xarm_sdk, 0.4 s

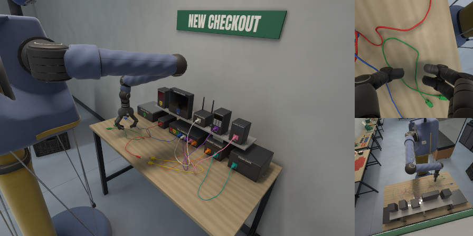R 538 19 68, 0 0 -100, -89 46 0, 40, tips 0 -33 159, 15 30 160, -15 30 161. Base. Camera -146 -1050 787, 68 58 -45, 67 -74 6
arm.set_servo_cartesian([538.3, 18.6, 68.2, 180.0, 0.1, -117.5])
arm.set_gripper_position(225)
arm.move_thumb(0.0, -32.5, 159.0)
arm.move_index(15.2, 30.4, 160.1)
arm.move_middle(-15.2, 30.2, 160.5)
base.move(0.0, 0.0, 0.0)

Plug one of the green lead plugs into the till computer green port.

arm.set_servo_cartesian([540.4, 97.4, 82.5, 180.1, -0.1, -106.2])
arm.set_gripper_position(224)
arm.move_thumb(0.0, -32.4, 159.0)
arm.move_index(15.2, 30.3, 160.5)
arm.move_middle(-15.2, 30.3, 160.4)
base.move(0.1, 0.0, 0.0)
